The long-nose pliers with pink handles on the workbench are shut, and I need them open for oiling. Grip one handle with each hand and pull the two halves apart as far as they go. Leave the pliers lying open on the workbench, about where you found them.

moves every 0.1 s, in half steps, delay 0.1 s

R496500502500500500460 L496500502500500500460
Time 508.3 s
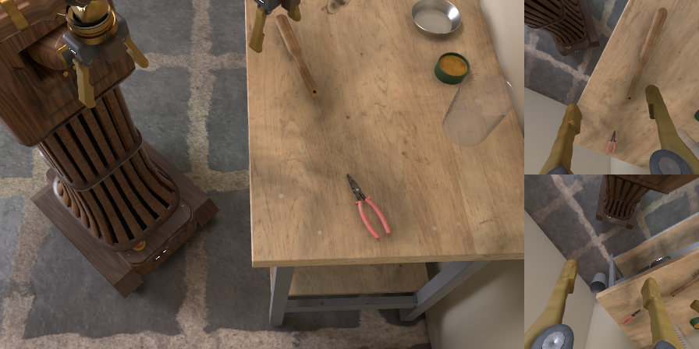C562 R442672383500600500568500573100e374627349 L511691430500600500569500573100e479627503

R504502498503506497460 L503500497497488497460
R513508494508518492460 L510502487489468494460
R523516488512530488460 L520506476483448492460
R531520482516540486460 L527510466476432491460
R537524479519544485468 L532512459473424493474e509500457
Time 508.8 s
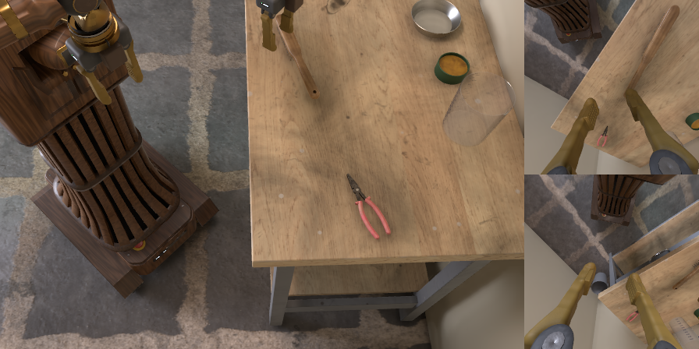C562 R446674381505600505577493563035e373629347 L514693426504600493550504587030e478625502

R540528478521546484500 L535514456468420492500e509500457
R542530477521546484500 L536514453465420496500e512502453
R544532476522546486500 L536516453464422498500e511502451
R544534476525544487500 L535516451461422502500e513504446
R546536475526544489500 L537518451460422504500e513504442
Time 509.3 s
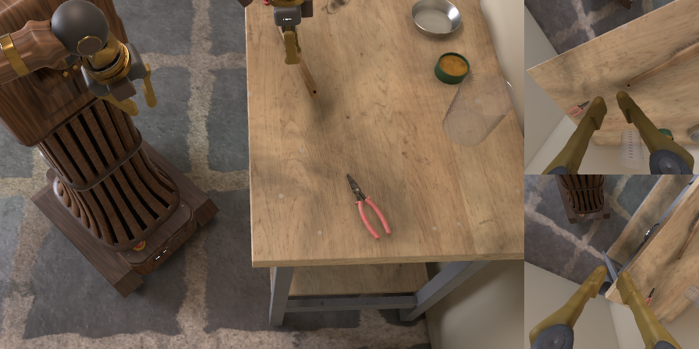C562 R454680376517597515591478536018e372632342 L521696417515596477502523597018e477624499

R546538475527544488500 L539518450459424507500e515506436
R548540474528544490500 L540520447458426510500e518508433
R550542475529544491500 L542522446455426511500e520514427
R552544475532542492500 L543524444454428514500
R552546475532542492500 L544524441451430517500
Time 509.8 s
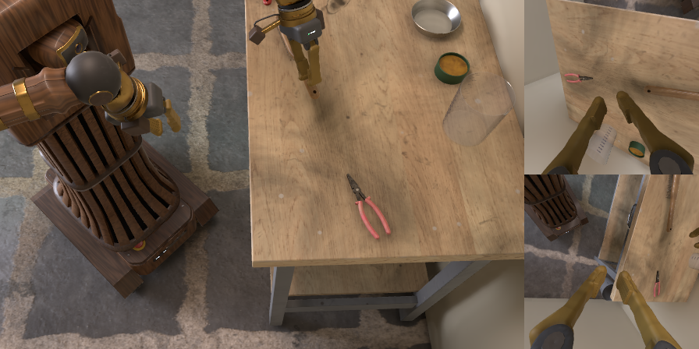C562 R466689370531591528595468498018e373641336 L531701405527587460448548570018e477622490

R552548475532540494500 L543526439450432520500
R555552476533540496500 L545528438449434523500
R556554477535540495500 L546532436447436524500
R559558480536538497500 L547534433446438526500
R561560479536538497500 L548536431444440527500
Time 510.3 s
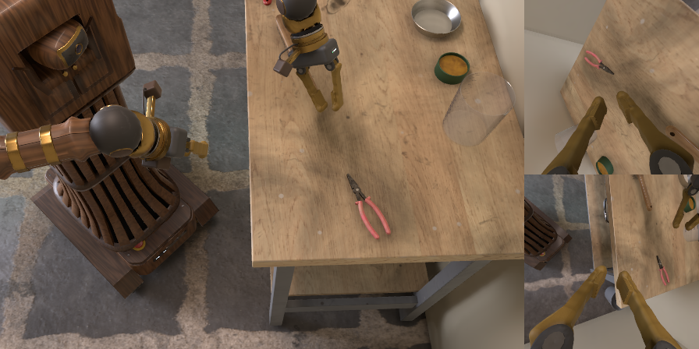C562 R476698365542583538589470467018e375649333 L540706393535577446419554524018e478624480

R564564482539536498500 L548538426443442530500
R566566486539536500500 L551542423440444533500
R568570490539534500500 L550546416439448536500
R570572495540534502500 L553552413437450537500
R575578506540532502500 L553556408439456536500
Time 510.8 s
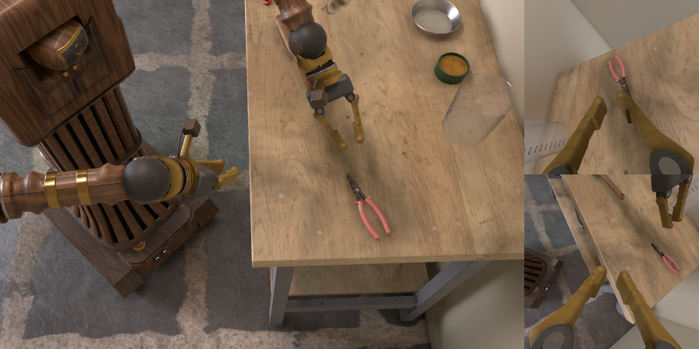C562 R490712361552571547578483439018e383664332 L551715376544561434410533471018e485635467

R579582515538530503500 L554562404442460537500
R572578525529522502500 L548562411454470529500
R560564530 L539556426
R536542528 L524540450
R515520519
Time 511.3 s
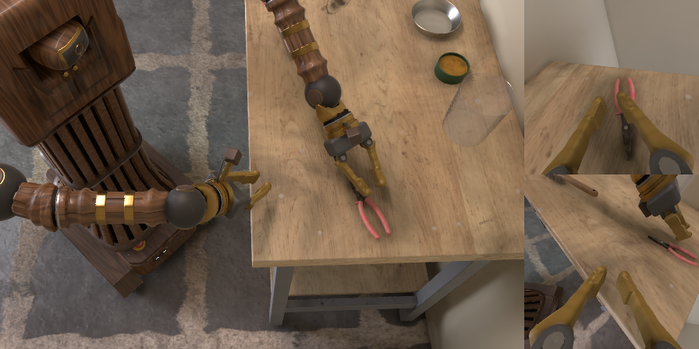C562 R506728364559561553567500426018e395681339 L562727358549548427417501445018e493661456

L497506493497500499500
hold
hold
hold
hold
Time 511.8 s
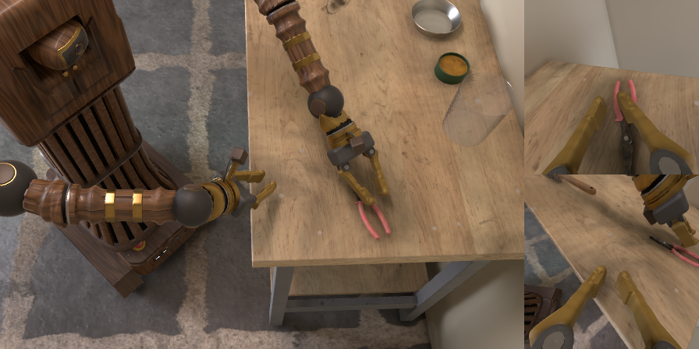C562 R508730366559561553566500425018e398684342 L563729355549547427417500444018e494668453

hold
R493494503 L491492504
hold
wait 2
L494496501
L497504493
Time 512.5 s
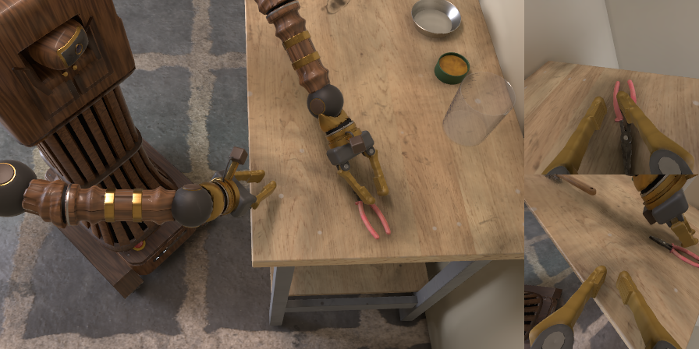C562 R508730366559561553566500425018e397683342 L563729356549547427417500444018e494667453

L499512483502500499500
L500520480
L499520483
L496518491
L495514498
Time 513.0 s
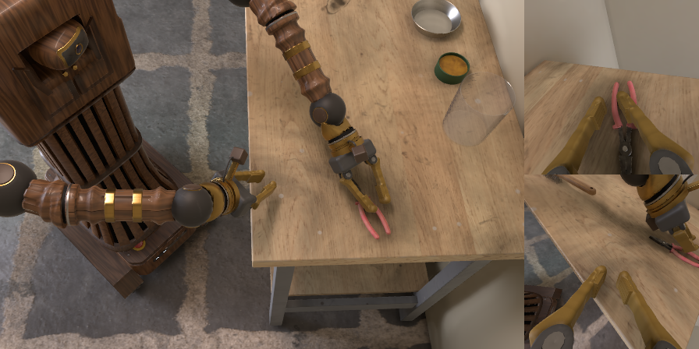C562 R508730366559561553566500425018e397683342 L565732352549548427417500444018e492673449

L492508501
hold
hold
hold
hold
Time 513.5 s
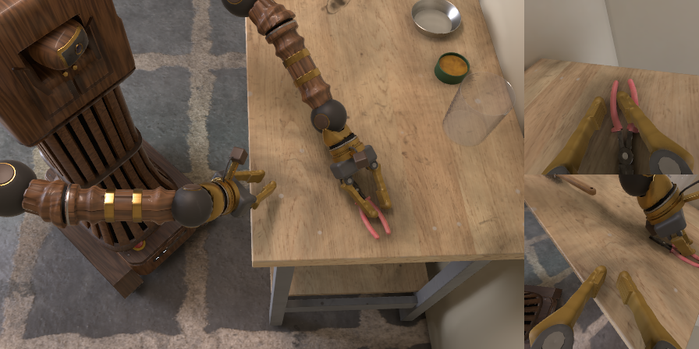C562 R508730366559561553566500425018e397683342 L566735351549548427417500444018e492677448

L487494506
hold
L485494507
hold
hold
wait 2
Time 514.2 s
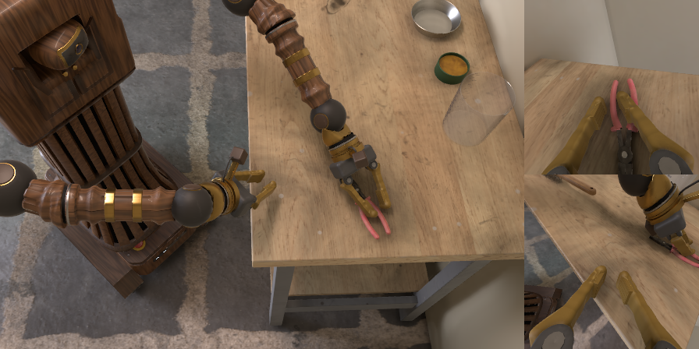C562 R508730366559561553566500425018e397683342 L565735351549548427417500444018e492676448

L488496503
L488500503
hold
L487500506
hold
hold
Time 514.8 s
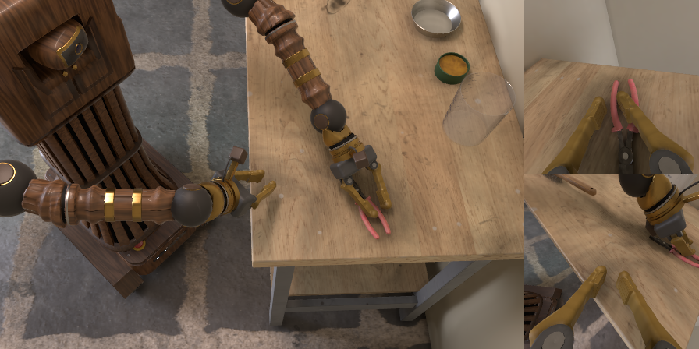C562 R508730366559561553566500425018e397683342 L566735351549547427417500444018e492677448

L485500505500500500489
hold
hold
hold
hold
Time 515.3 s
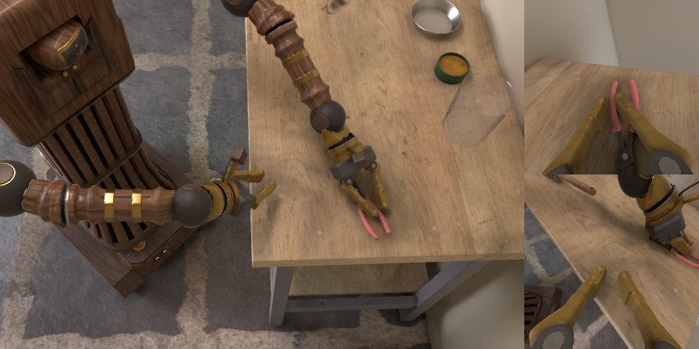C562 R508730366559561553566500425018e397683342 L565735351550547427417500444009e492677448

L487500506502502499497
hold
hold
hold
L475502509501508502500
L465502511501516502500
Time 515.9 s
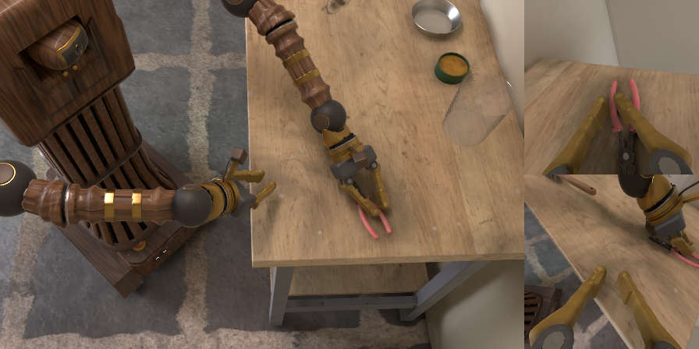C562 R508730366559561553566500425018e397683342 L566735351550547427417500444008e492677448

L450502516501528502500
L442502522502538499500
L434502523502544499500
L432502524502548499500
L430504525502550499500
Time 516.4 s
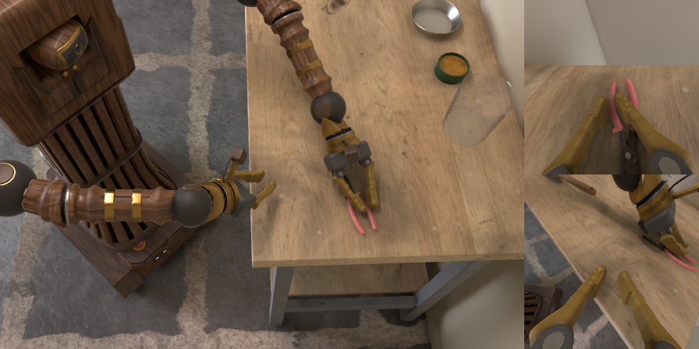C562 R508730366559561553567500425018e398683342 L557735354533547418407500462008e498680461

L428504525500550500500
L427504528500550500500
L427504528501550502500
L427504528503550501500
L428504530503550501500
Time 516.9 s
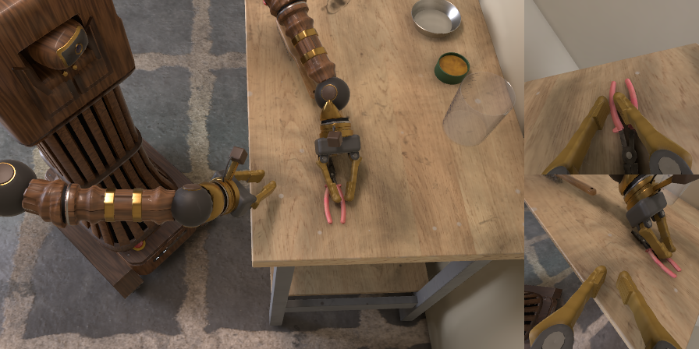C562 R508730366559561553567500425018e398683342 L546735357507547412400500492008e500685469

L428504530503550501500
R495498504 L428504530500550500500
L428504530500550500500e487538451
L428504530500550500500e485538446
R495498504502502499500 L432504530503546501500
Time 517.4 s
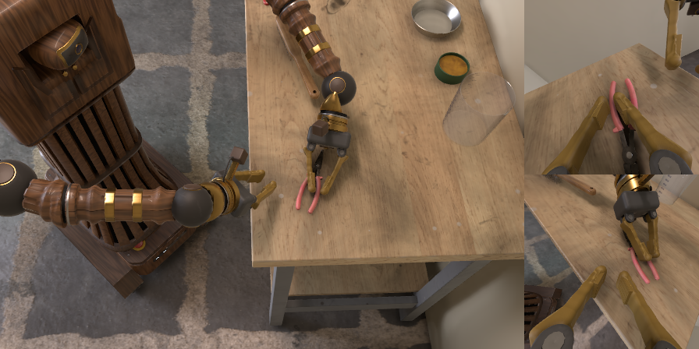C562 R508730366559561553566500425018e398684342 L531735363475547415404501529008e500689471

L436504528503542501500
R495498502 L443504525503536501500
L451504522503532501500
L460504518502524499500
R495498504 L465504515502520499500
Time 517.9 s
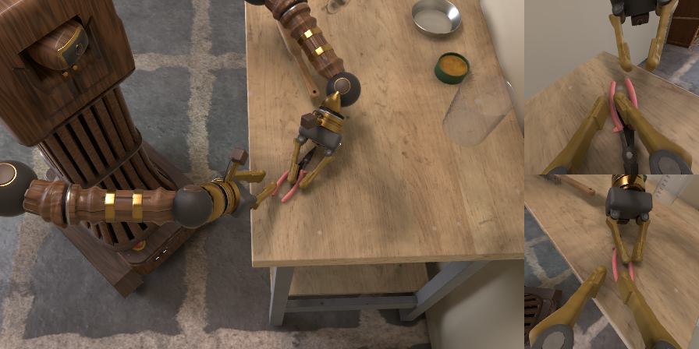C562 R508730366560560553566501425018e398684342 L522735366455547424414500551008e499690469

L473504512
R494498505 L478504510503508501500
hold
hold
L487504506500502500500
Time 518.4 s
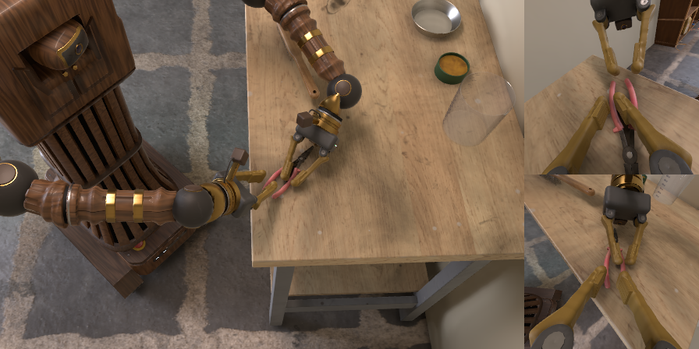C562 R508730366560560553566501425018e398684342 L519735368448548429419500559008e499690467

hold
hold
hold
R496508511497500499500
R497518519
R502526523
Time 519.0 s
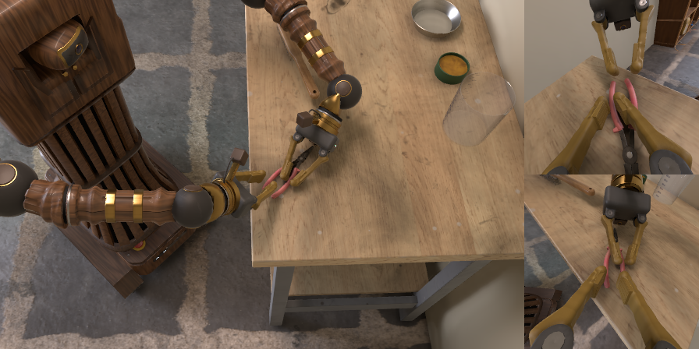C562 R508730366560560553566500425018e398684343 L519735368448547429419500559008e499690467

R503524523
R503520516
R499516513
R497510508
hold
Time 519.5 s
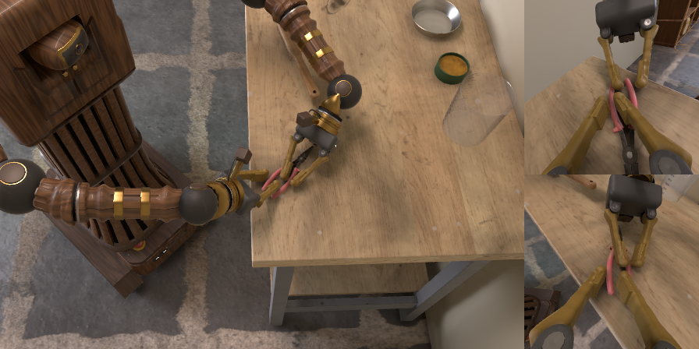C562 R510735369560560553566500425018e400688345 L519735368448547429419500559008e499690467

hold
hold
R494504507498500501491
R494504507498500501491
R495502504497500499491
R496502502497500499496
